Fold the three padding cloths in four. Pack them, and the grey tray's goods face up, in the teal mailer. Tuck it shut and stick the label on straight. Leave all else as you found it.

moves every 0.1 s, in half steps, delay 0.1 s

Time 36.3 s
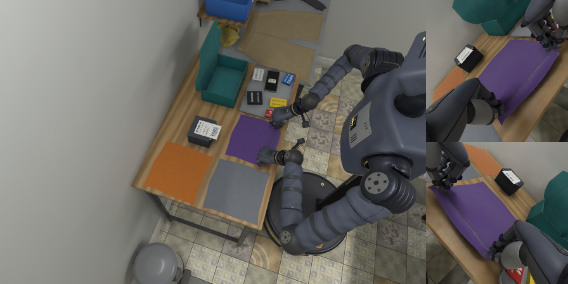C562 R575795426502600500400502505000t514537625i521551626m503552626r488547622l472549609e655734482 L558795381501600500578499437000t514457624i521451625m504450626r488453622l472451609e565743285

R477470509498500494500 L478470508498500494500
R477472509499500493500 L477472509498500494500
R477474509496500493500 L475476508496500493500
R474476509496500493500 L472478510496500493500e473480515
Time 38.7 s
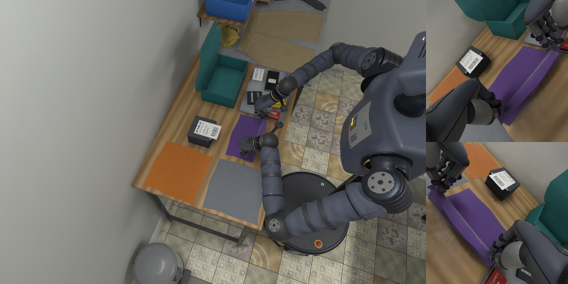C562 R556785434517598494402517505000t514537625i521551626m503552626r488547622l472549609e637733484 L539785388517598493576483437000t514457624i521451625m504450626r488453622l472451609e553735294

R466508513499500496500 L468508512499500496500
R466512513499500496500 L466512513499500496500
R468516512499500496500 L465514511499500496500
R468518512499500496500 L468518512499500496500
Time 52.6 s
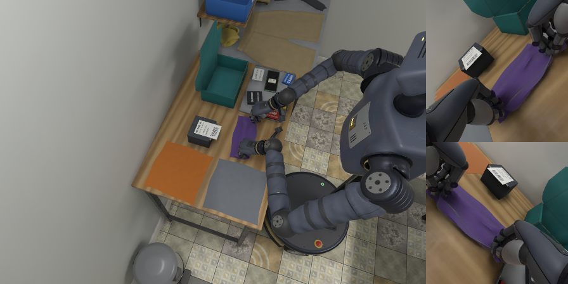C562 R553797435500600500400500508000t517548624i522559626m505553626r487550622l472552609e643738480 L538797392500600500585500447000t515461626i522447626m502450626r487453622l473451609e559742297

R491458502 L494458502499500498500
R488460505 L490460503
R485462504 L485460504e481480506
R485462504 L484462506e481480506
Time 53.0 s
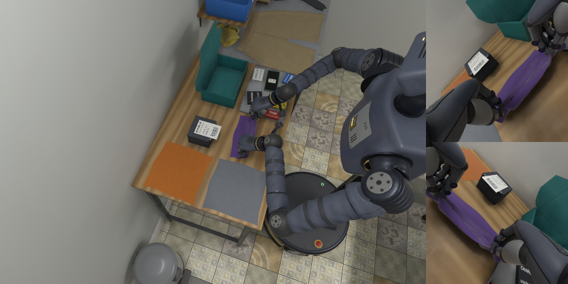C562 R551788436500600500400500508000t517548624i522559626m504553625r487550622l472552609e640736482 L536788392500600500585500447000t515461626i522447626m502450626r487453622l473451609e556739298

R481464506 L481464506e484482506
R480466507 L481468506e485484507
R480470507 L480472507
R480476507 L480476507
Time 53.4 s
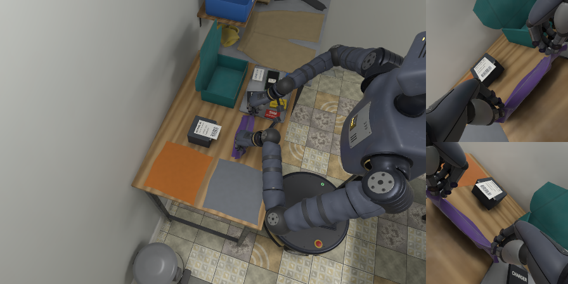C562 R546780437500600500400500508000t517548624i522559626m504553625r487550622l472552609e636734483 L531780394500600499585499447000t515461626i522447626m502450626r487453622l473451609e553735299

R483482504 L482480507
R487488503 L488488505
hold
R498498501 L497498500
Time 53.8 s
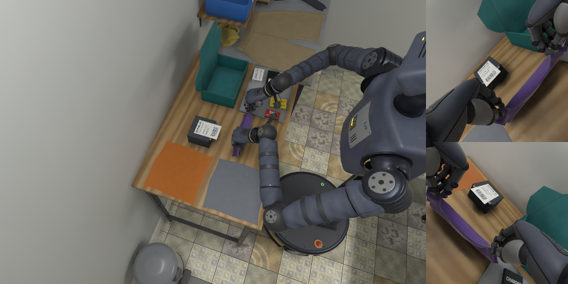C562 R543777438500600500400500508000t517548624i522559626m504553625r487550622l472552609e634734483 L529777395500600499585499447000t515461626i522447626m502450626r487453622l473451609e551734301

hold
hold
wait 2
R507502496501500502500 L507502496500500503500
R513504494501500504500 L515504496501500504500
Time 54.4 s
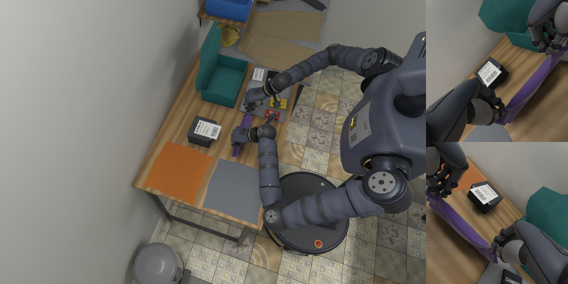C562 R544777438500600500400499508000t517548624i522559626m504553625r487550622l472552609e635734483 L529777394499600499585501447000t515461626i522447626m502450626r487453622l473451609e552734300

R522508489502500506500 L523506493502500506500
R527510485502500506500 L531510490504502507500
R531516484502500509500 L535516489504502507500
R535520486503500510500 L535520489503500510500
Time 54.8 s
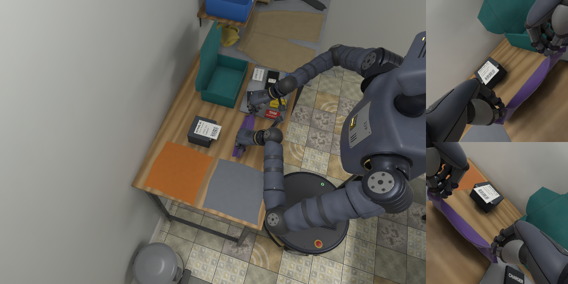C562 R550780435494600502401494508000t517548624i522559626m504553625r487550622l472552609e640735483 L535780392494600502584506446000t515461626i522447626m502450626r487453622l473451609e555737297

R537526487503500510500 L535524489503500510500
R535528489502500509500 L535528489502500509500
R532530488502500509500 L532530488502500509500e520516486
R531532490503500510500 L531532490503500510500e520516486
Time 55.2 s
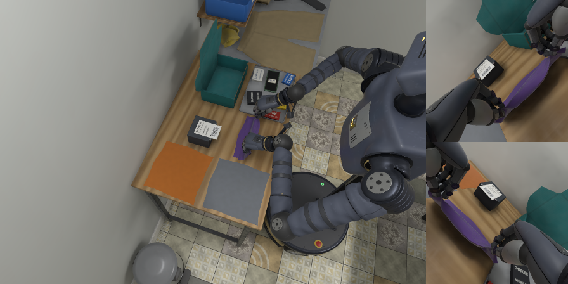C562 R557786433487599504401486508000t517548624i522559626m504553625r487550622l472552609e648736481 L542786390486599504583514446000t515461626i522447626m502450626r487453622l473451609e559741294

R531534490505500509500 L531534490505500509500
R531534490504500507500e530504493 L529534491504500507500
R528536492502500509500 L528536490502500509500
R526536494502500509500 L526536491502500509500
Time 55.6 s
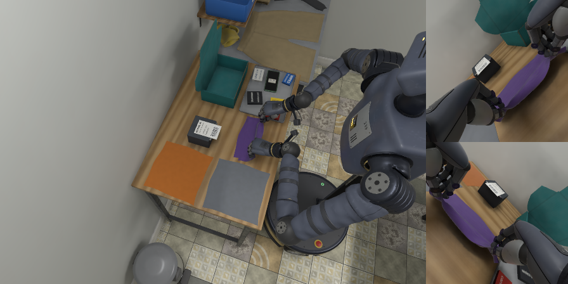C562 R562793431481598507402481507000t517548624i522559626m504553625r487550622l472552609e656737479 L547793388481598506582520447000t515461626i523447626m502450626r487453622l473451609e565745292

R522534492502500509500 L523532493502500509500
R519528494502500506500 L519528494501500507500
R513522494501500504500 L515524496501500504500
R510516497 L509516498503500503500
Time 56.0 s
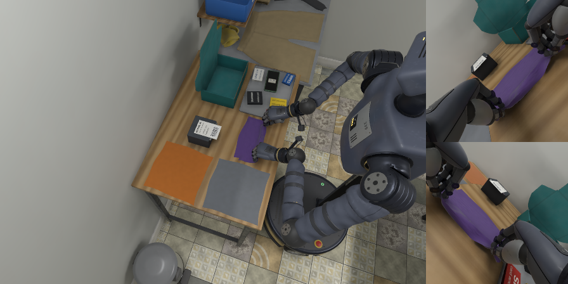C562 R566799429476597508403476507000t517548624i522559626m504553625r487550622l472552609e661739476 L552799387476597508581525447000t515461626i523447626m502450626r487453622l473451609e569748290

R504508499501500502500 L504508499
hold
R500500500 L499500498
hold
hold
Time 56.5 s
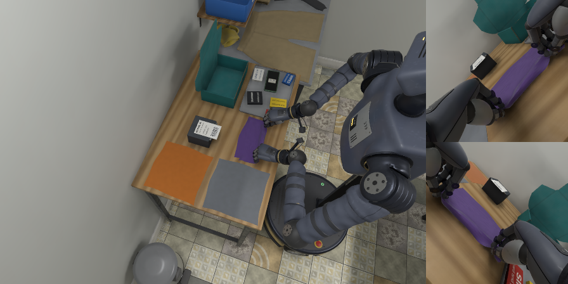C562 R567800430476597509403475507000t517548624i522559626m504553625r487550622l472552609e662740475 L552800387475597509581525447000t515461626i522447626m502450626r487453622l473451609e570749290

hold
Rt502524487i498484494m500494496r500502500l500502501 L500500500t503467485i497518492m502507496r500498500l499498501
Rt500505496i499495498m500504499r500510500l498508501 Lt501486494i498504498m502496499r500493500l497491501
Rt499484500i500508499m500514500r500516501l500518501 Lt500510499i499488500m501483500r498476502l499481501
Rt499477501i500513500m500513500r501516500 Lt500519499i501482499m501480500r499478500l500479500
Rt498472502i500513501m500515501r501510499 Lt500522500i500481499m501483500r501485500l501486499
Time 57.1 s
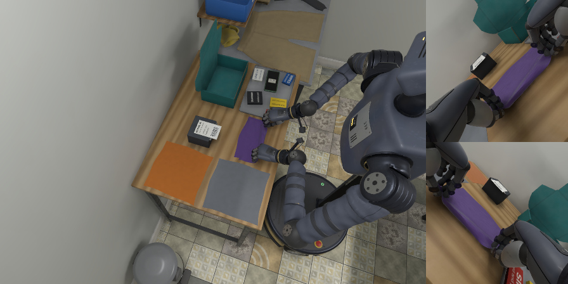C562 R567800430476597509403475507020t516532624i521569625m504565625r488567622l472569610e662740475 L552800387475597509581525447024t515472625i521434626m504432625r486431622l471430610e570749290

Rt499484501r500508499l501507499 Lt500512500i500490499m500492500r502494499l502493499
Rt500494500i500502500 Lt500503500m500498500l501497499
Rt500499500
Ll500499500
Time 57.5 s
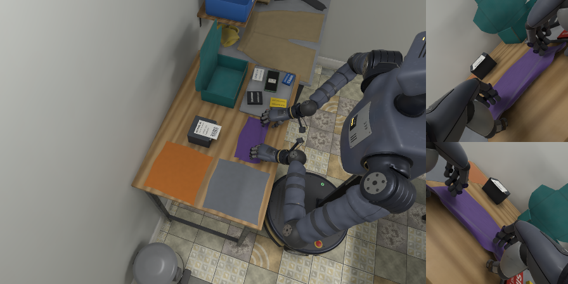C562 R567800430476597509403475507036t515521625i521572625m504572625r487573622l472574609e662740475 L552800387475597509581525447036t515479625i521428625m504428625r488428622l472426609e570749290

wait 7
R500490500 L500488500
R500478500 L500476500499500498500e488492502
R500466500499500498500 L500466500e483488501
R498460501497500497500 L499462498497500497500
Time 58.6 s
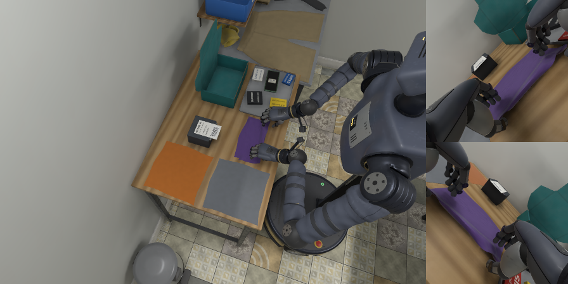C562 R567796430476597508403475507036t515521625i521572625m504572625r487573622l472574609e661738477 L552795387476597508581525447036t515479625i521428625m504428625r488428622l472426609e568747290

R494460502496496493500 L496462501496504493500
R490466503497492487500 L491464502495508488500
R481468506498490486500 L481468503494510487500
R472470508497490487500 L474472504494510487500
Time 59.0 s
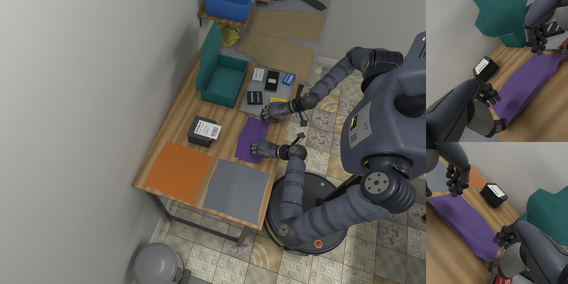C562 R565788430483598505401483503036t515521625i521572625m504572625r487573622l472574609e656734482 L550788387483598506580517443036t515479625i521428625m504428625r488428622l472426609e563744290

R467474510496490485500 L468474506494510487500
R461476512496488485500 L465476506494510487500
R455478515496488485500 L458478506496510485500e463462503
R450482516497490487500 L455482506496510485500
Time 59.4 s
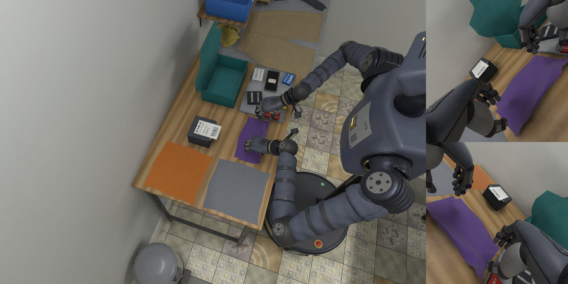C562 R558783432492600502400492496036t515521625i521572625m504572625r487573622l472574609e646730486 L544783388492600502577508437036t515479625i521428625m504428625r488428622l472426609e556737291

R456488513498492488500 L460488505495508488500
R467492510498494491500 L470494505496506493500
R483496504 L484496503
hold
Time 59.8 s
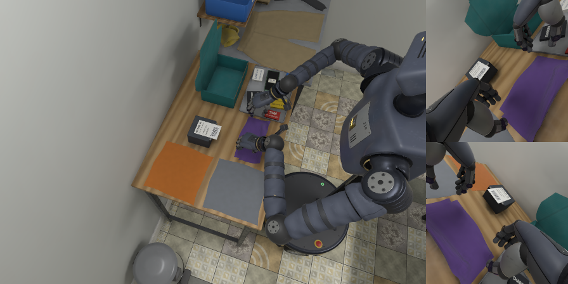C562 R550781435500600500400500490036t515521625i521572625m504572625r487573622l472574609e639730486 L537781389500600499574500433036t515479625i521428625m504428625r488428622l472426609e552732292

hold
hold
hold
hold
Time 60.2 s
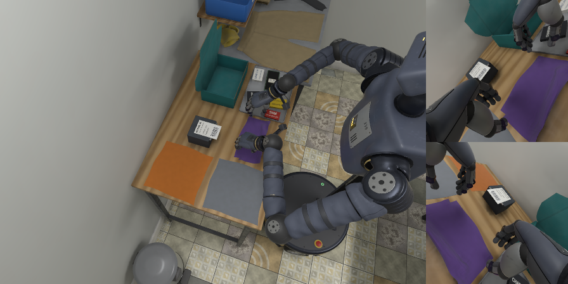C562 R550781435500600500400500490036t515521625i521572625m504572625r487573622l472574609e639730486 L537781389499600500574500433036t515479625i521428625m504428625r488428622l472426609e552732292

hold
L502502499
hold
hold
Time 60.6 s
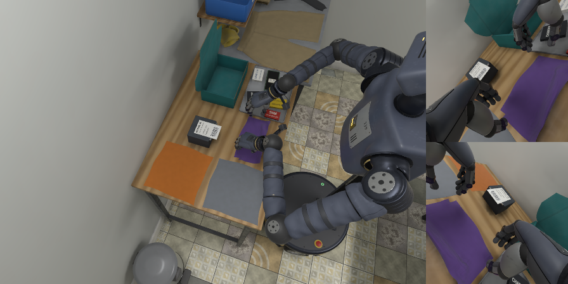C562 R550781435500600500400500491036t515521625i521572625m504572625r487573622l472574609e639730486 L537781389499600500574500433036t515479625i521428625m504428625r488428622l472426609e552733291

hold
R499500498500496500500t500497500i500503500m500503500r500503500l500503500 L497496490
R499500496500490500500 L493494480
R498500491500484500500i500502500 L489492465
R497502487500478500500 L485490455502498499500
